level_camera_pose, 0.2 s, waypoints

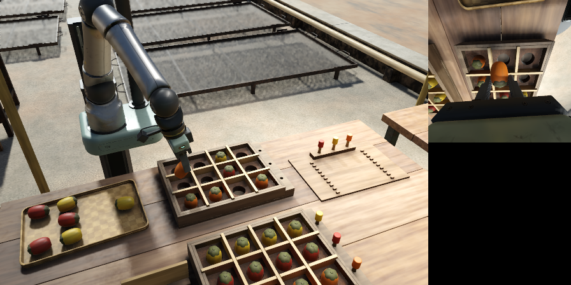R -97 666 801, 17 98 5, -39 2 92, 36. Base. Camera 802, -1 59 81, 100 1 0
R476667450517598505461502592036 B500500500

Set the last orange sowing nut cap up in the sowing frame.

R496667449544588516464501593031
